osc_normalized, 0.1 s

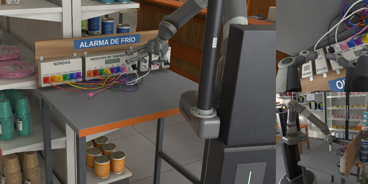R 711 170 104, 52 20 -83, -2 97 23, 22, tips 0 -24 158, 30 123 158, 0 22 160, -30 123 158. Camera -1175 637 687, 91 -20 -36, -20 -98 4

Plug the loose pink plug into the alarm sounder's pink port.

[-0.064, 0.027, 0.005, -0.018, 0.002, -0.142, 0.71, 0.000, 0.000, 0.000, 0.000, 0.000, 0.000, 0.000, 0.000, 0.000, 0.000, 0.000, 0.000]
